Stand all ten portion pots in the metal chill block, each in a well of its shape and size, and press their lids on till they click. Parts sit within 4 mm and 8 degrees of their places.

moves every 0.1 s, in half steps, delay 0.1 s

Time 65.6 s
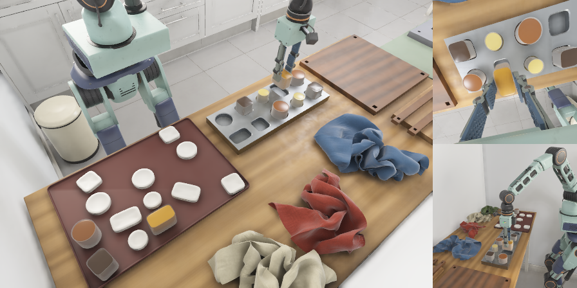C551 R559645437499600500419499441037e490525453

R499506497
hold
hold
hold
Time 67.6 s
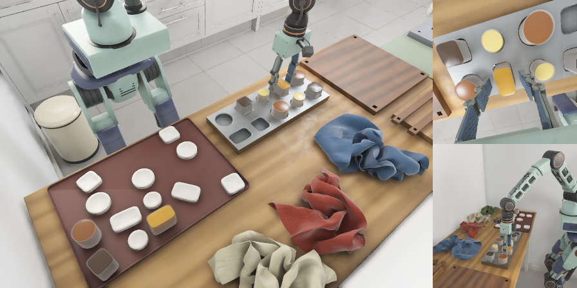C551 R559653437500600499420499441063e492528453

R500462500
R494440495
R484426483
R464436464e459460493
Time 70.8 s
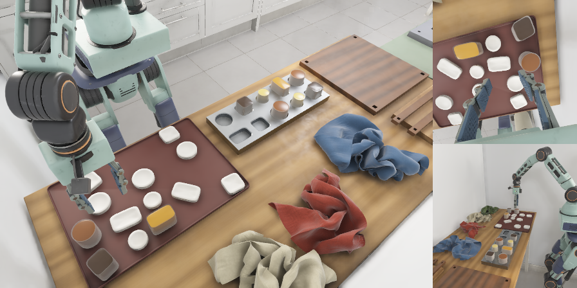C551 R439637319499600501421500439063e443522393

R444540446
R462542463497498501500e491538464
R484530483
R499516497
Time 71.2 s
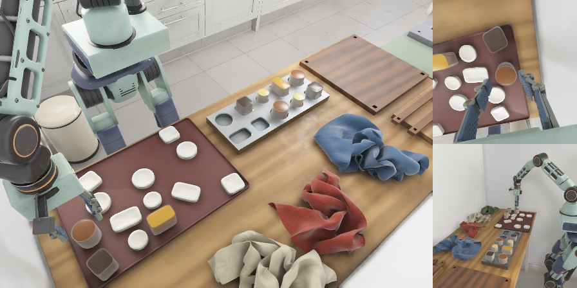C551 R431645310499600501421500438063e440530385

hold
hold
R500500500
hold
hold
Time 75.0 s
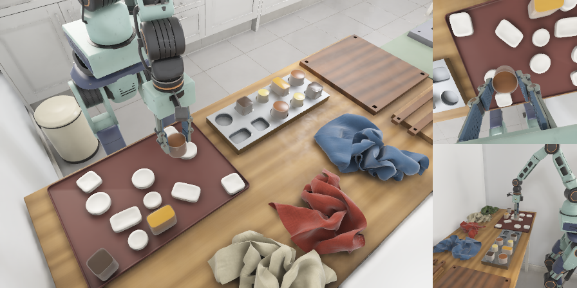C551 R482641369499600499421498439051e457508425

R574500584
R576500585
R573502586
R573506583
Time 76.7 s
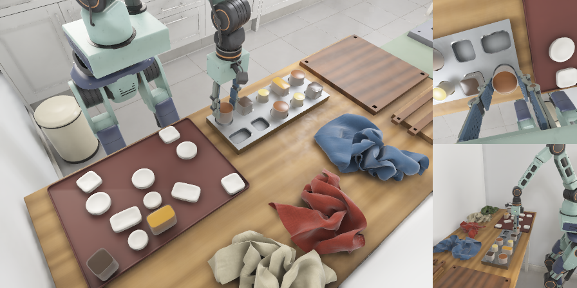C551 R511649401499600499421499438051e469510437

R500522500
R500518500
R500510500
hold
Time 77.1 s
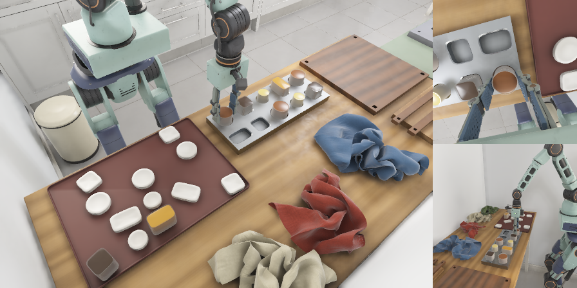C551 R511653401499600499421499438051e472512435

hold
R500500500500500500510
hold
hold
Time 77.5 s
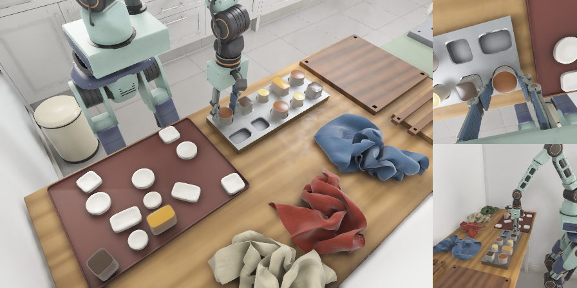C551 R511653401499600499421499438061e472512435

hold
R500496500
R500476500
R498452499
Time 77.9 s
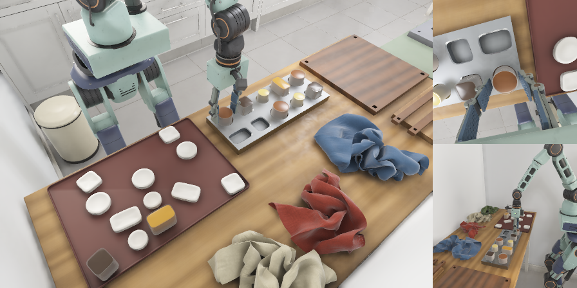C551 R511649401499600499421499438061e470511436

R493434487
R483432471
R465454445
R452480422500498500500
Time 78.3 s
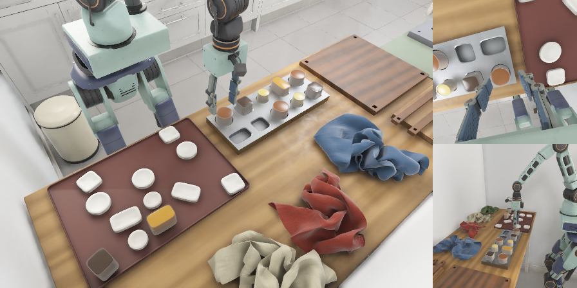C551 R505638393499600499422499438061e461506437

R445494408500496500500e492504467
R445498408500494500500
R446498411499494502500
R444500412499494502500
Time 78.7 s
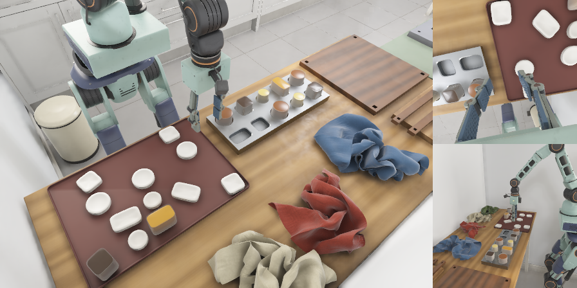C551 R495637375499600500424499435061e459507429

R443500409500494500500
R445500412500494500500
R444500410
R444502410497496501500
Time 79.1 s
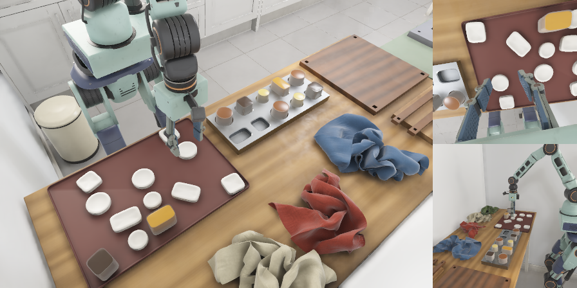C551 R481637353499600500427500432061e457511418

R445500412497494501500
R444500410498494499500
R444500412500494500500
R445500412499494502500
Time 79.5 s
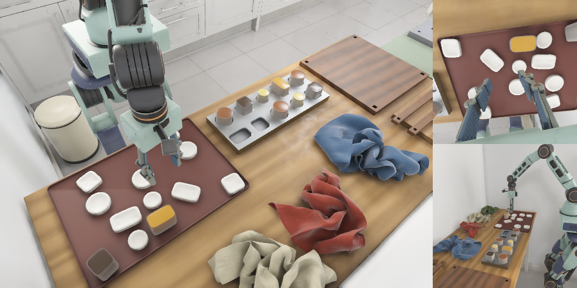C551 R468637333499600501430500428061e454517405

R448500412497494501500
R446502411498494499500
R444504412498494499500
R444504412498494499500e481550444
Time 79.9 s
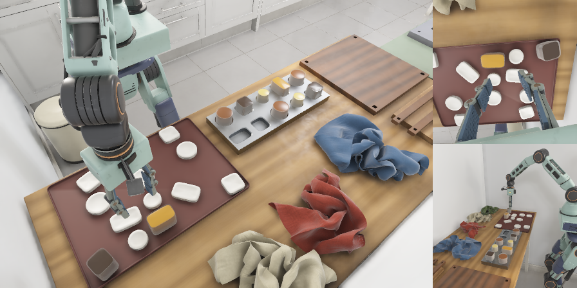C551 R458637316499600501433500426061e449525393

R447508413
R447516413497496501500
R454528426497494501500
R464536442
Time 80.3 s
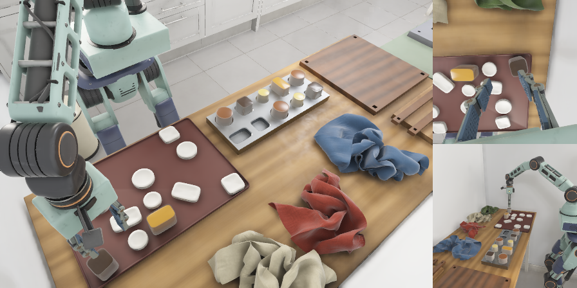C551 R446641298499600501436500423061e444539380

R480534468
R496524491
R502510501
hold
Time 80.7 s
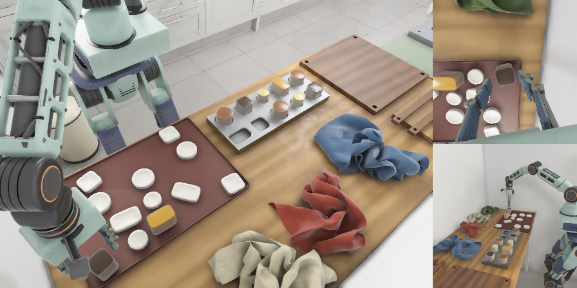C551 R444646294499600500436500423061e443545376

hold
R499506497500500500495
R497514496
R496526498
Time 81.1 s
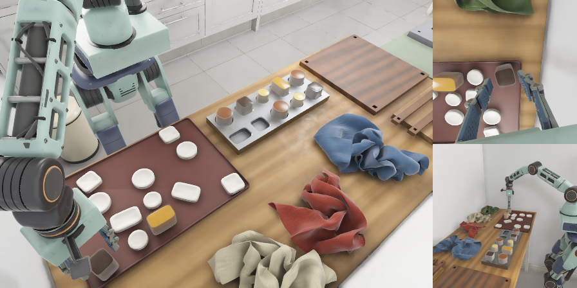C551 R444647294499600500436499423056e443546376

R500530500
R500528500
R500522500
R500512500
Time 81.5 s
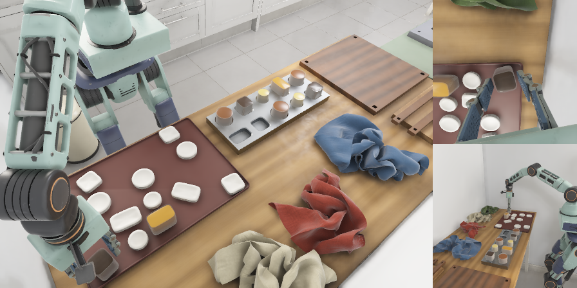C551 R444653293499600500436499423056e443549374

hold
hold
R500500500502500501460
R500500500502500501460
R500500500500500500460
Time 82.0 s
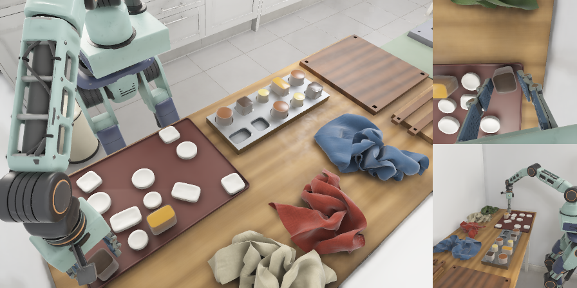C551 R444654294499600501436500423046e443549374

R500500500500500500460
R500500500500500500490
R500500500500500500490
R500496500500500500490
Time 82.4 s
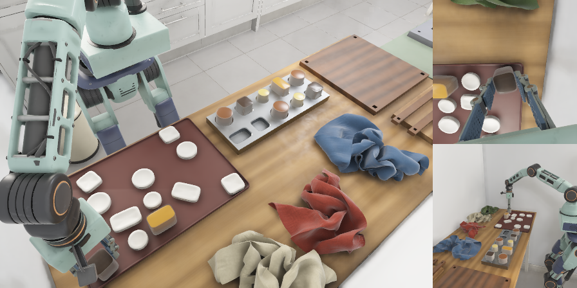C551 R444654294499600501436500423044e443549374

R501474503
R507450508
R529440532
R553444555500502500500
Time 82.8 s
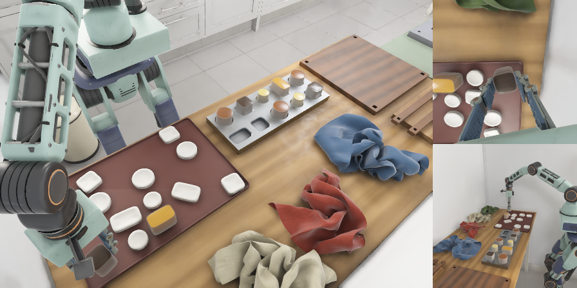C551 R448644298499600500436499423044e444542378

R569460572500504500500
R574474580502506501500
R572488580502506501500
R573494579502506501500
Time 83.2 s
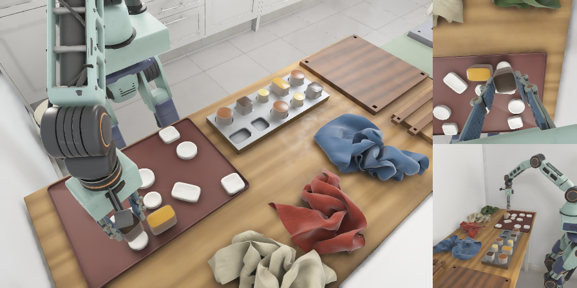C551 R462639313499600499433499426044e452528391

R573496579501506498500
R575498582501506498500e536468554
R575500582502506501500
R574500580502506501500
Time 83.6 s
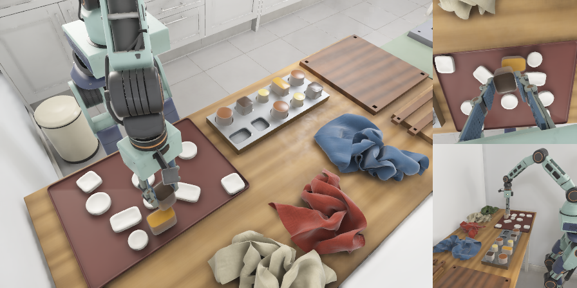C551 R480639333499600499430499429044e460521403

R574500580
R575498582501504498500
R574498580500506500500
R574500580502506501500
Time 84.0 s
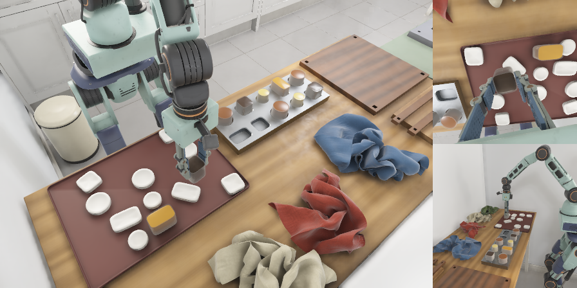C551 R497639351499600499427498432044e465517414

R575500582502506501500
R575500582501506498500
R574498580501506498500
R575500582503506499500
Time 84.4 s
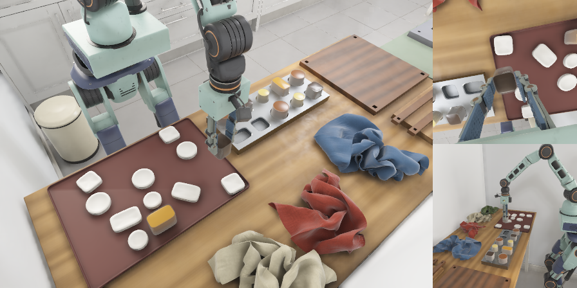C551 R513639369499600499424499436044e470515423

R575502582500504500500
R575502582500504500500
R575504582501506498500e534510544
R571510578501506498500e535514542
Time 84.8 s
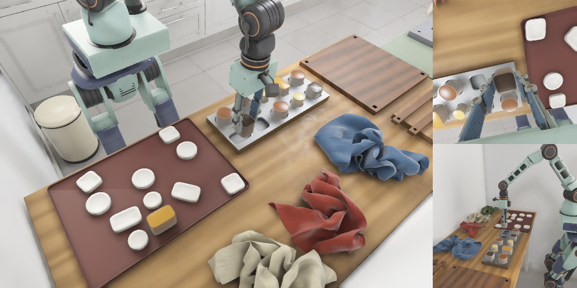C551 R527639384499600499421499438044e477517433

R567520571e533518532
R554528558500502500500
R530526530
R510520512501502498500
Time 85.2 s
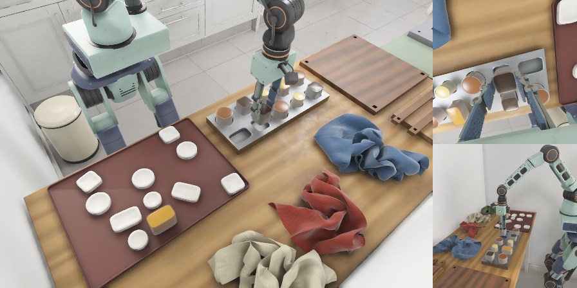C551 R539645397499600499420498440044e484521438

R500510500
R498504499
hold
hold
R497508501
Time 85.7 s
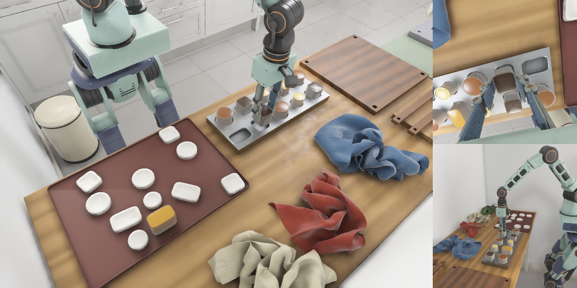C551 R539646397499600499420499440044e484521438

R497516501
R500520500
R500522500
R500520500
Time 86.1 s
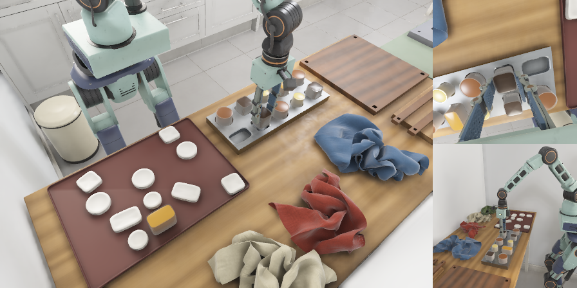C551 R539650397499600499420499440044e486523437

R500518500
R500510500
hold
hold
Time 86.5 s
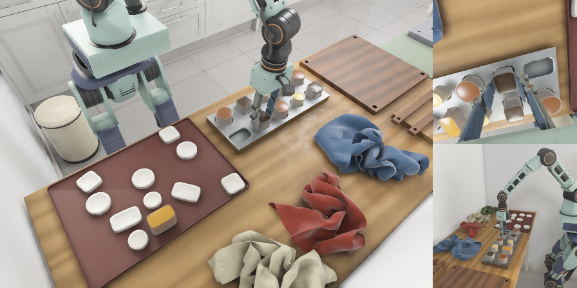C551 R539653397499600499420499440044e487524436

R501500498499500502510
hold
R500500500
hold
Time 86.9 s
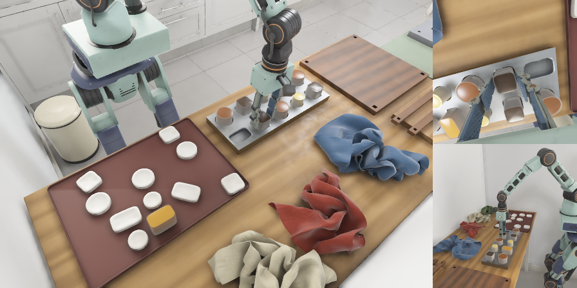C551 R539653397499600499420498440054e487525437

R497498501
R500482500
R500462500
R500440500
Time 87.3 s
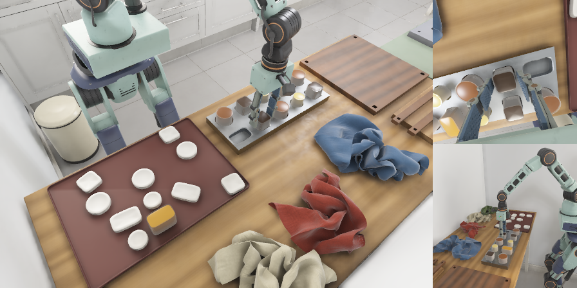C551 R539650397499600499420498440054e485522437

R494432495500498500500
R477448471500488500500
R453474446500478500500
R443490431502468501500
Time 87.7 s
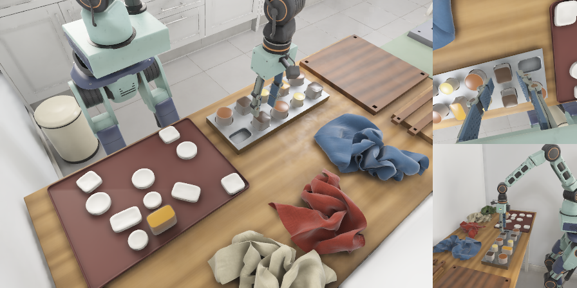C551 R535638393499600499424498435054e478517436

R442494433500464500500
R444496434500462500500
R444498434500462500500
R443500431500462500500
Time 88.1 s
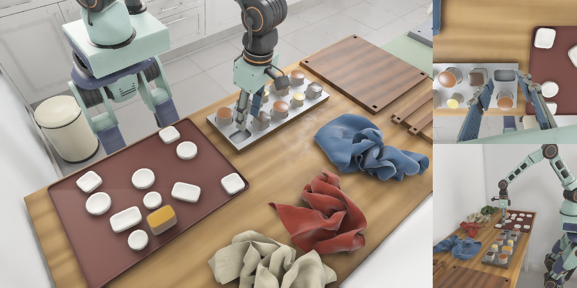C551 R521637376500600499447499415054e471515427

R444500434500462500500
R444500434499462502500
R444500432499462502500
R444500434500462500500
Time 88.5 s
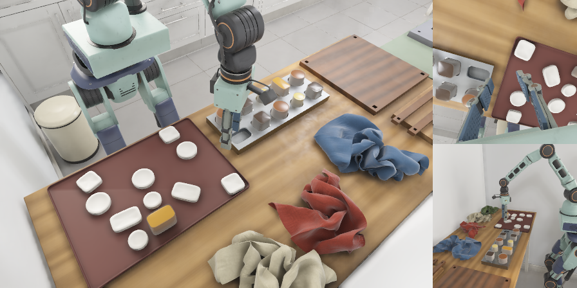C551 R508637361499600499474499403054e465515418

R442500433500462500500
R442500433498462499500e477508466
R445500435498462499500
R444500434499462502500
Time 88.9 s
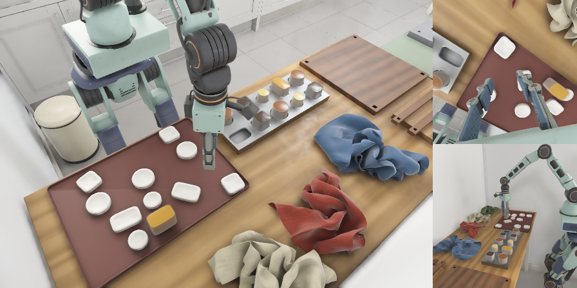C551 R496637347500600499503499400054e459517409

R442502433499462502500
R444504434500462500500
R444506434498462499500
R444510434498462499500
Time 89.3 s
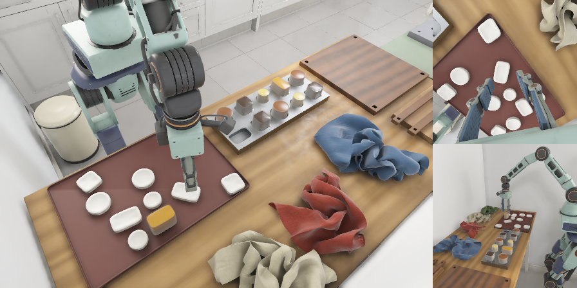C551 R483638332500600500532500405054e453521400

R444516437500464500500
R453526446500468500500
R467534459498474499500
R484532479498484499500
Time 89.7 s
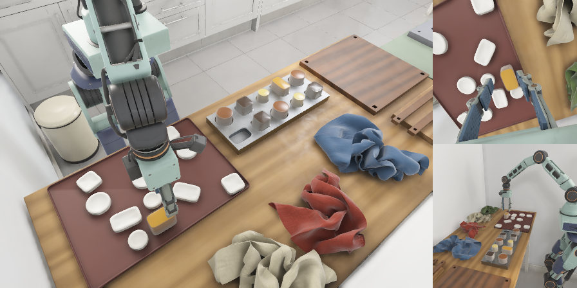C551 R474642321500600500552500415054e447527390

R495522493
R499512502
hold
hold
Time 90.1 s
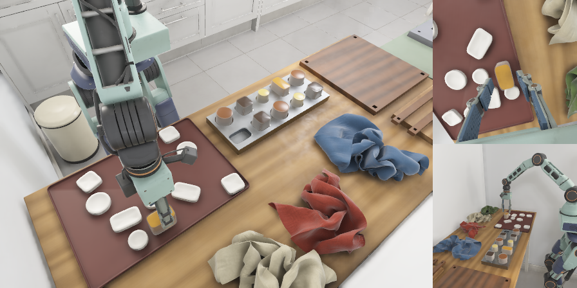C551 R472646319501600500556500417054e447529389

hold
R499508497499500502495
R499516497
R499524497
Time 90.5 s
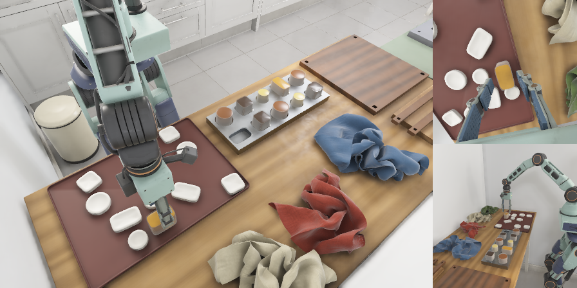C551 R472648319500600499556500417049e447529388

R500530500
R500528500
R500522500
R500512500
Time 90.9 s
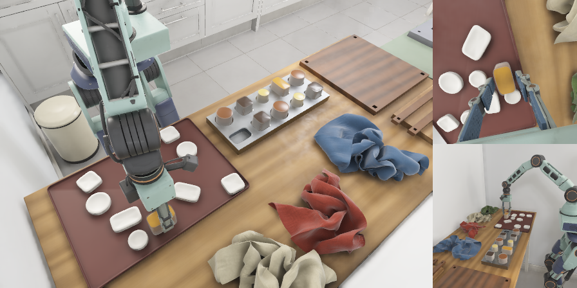C551 R472653319500600499556500417049e448532386

hold
hold
hold
R500500500502500501460
R500500500502500501460
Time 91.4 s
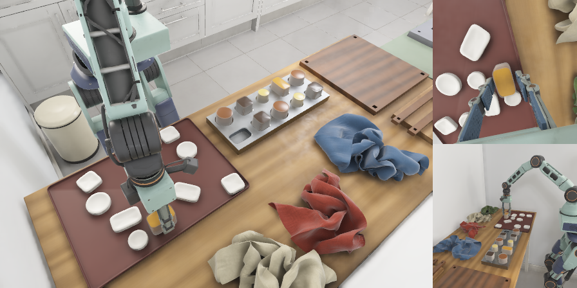C551 R472654319500600500556500417048e448533386

R500500500500500500460
R500500500498500499461
hold
hold
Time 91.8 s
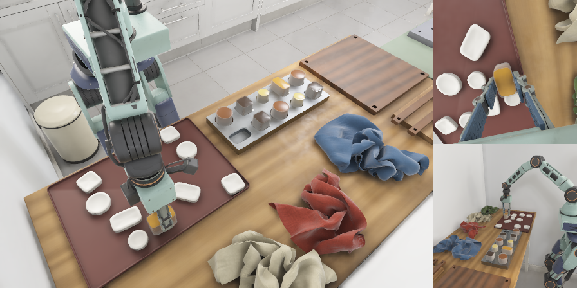C551 R472654319500600500556500417037e448532386

R502486501
R503460504
R517444524
R542446555
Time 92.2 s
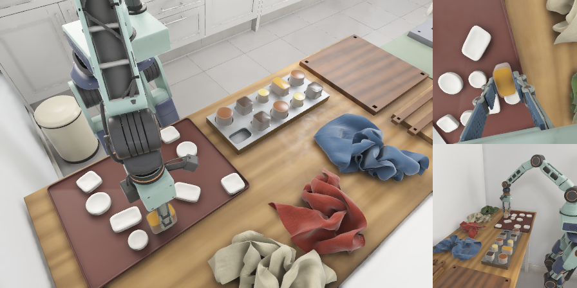C551 R474647321500600499556499417037e448528390

R559462579
R566478587502498501500e531464554
R566490587
R567494589502498501500
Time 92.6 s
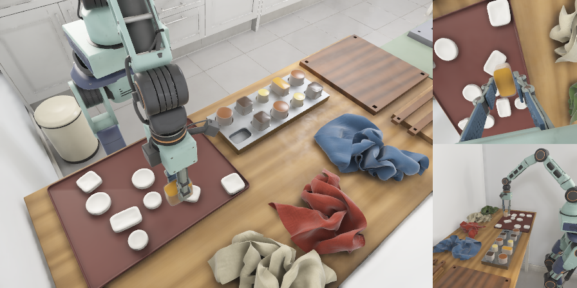C551 R487641339500600499557499418037e453519402

R567496589
R569498590
R569500590502498501500
R569500590
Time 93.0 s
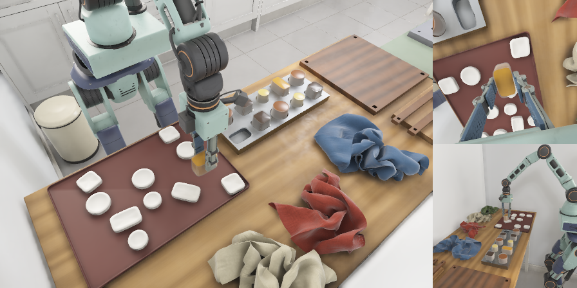C551 R502641359499600499558500419037e459515411

R567502589500498500500
R567502589501498498500
R565508586501498498500
R556516577
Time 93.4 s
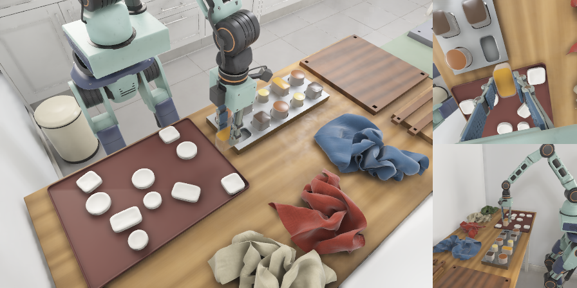C551 R517642378500600499559499419037e465514419

R541520556
R521520526
R505514503
R499506497
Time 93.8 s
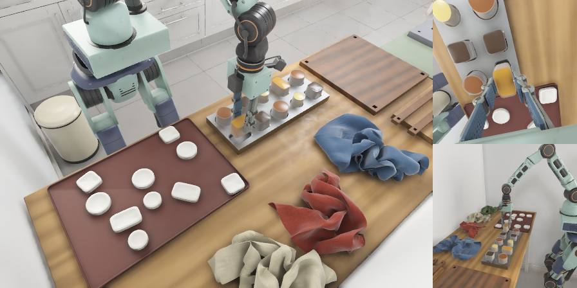C551 R523646385500600499559500419037e469516421

hold
hold
hold
R500506500
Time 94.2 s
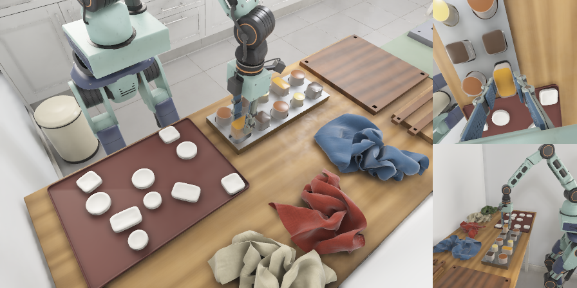C551 R522646385500600499559499420037e469516421

R500514500
R500522500
R500524500
R500520500
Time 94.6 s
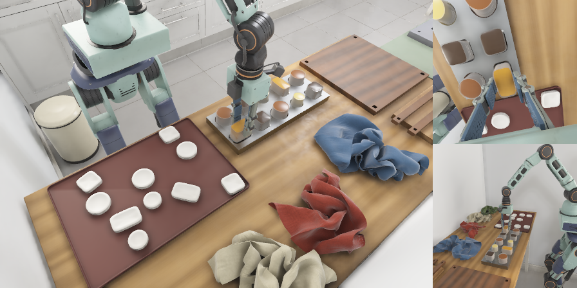C551 R522651385500600499559500420037e471518419

R500518500
hold
hold
hold
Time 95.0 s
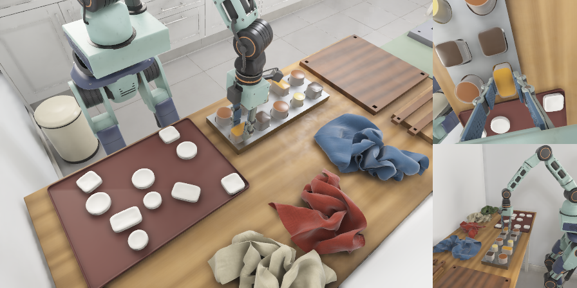C551 R523653385500600499559499420037e472519419

hold
R500500500500498500533
hold
hold
hold
